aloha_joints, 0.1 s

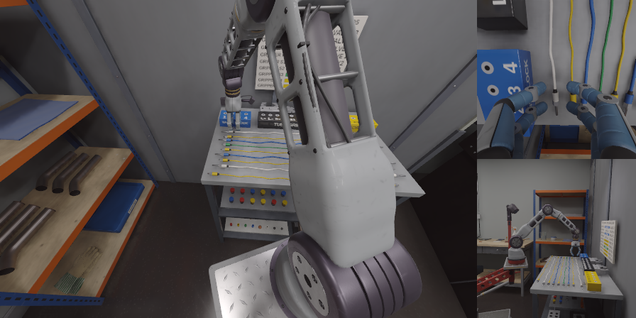R joints 0 39 91 -3 50 -157, 894 -8 54, 1 -4 -100, -93 36 -2, 31, tips 18 -23 146, 18 24 146, -18 24 146, -18 -23 147. Torso joints 410. Camera 287 166 500, 64 -20 -74, -30 -95 0
[-0.004, 0.677, 1.590, -0.056, 0.869, -2.738, 0.24, 0.018, -0.023, 0.146, 0.018, 0.024, 0.146, -0.018, 0.024, 0.146, -0.018, -0.023, 0.147, 0.410]

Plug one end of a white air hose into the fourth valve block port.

[-0.006, 0.688, 1.610, -0.066, 0.821, -2.745, 0.19, 0.018, -0.019, 0.146, 0.018, 0.020, 0.146, -0.018, 0.020, 0.146, -0.018, -0.018, 0.147, 0.410]
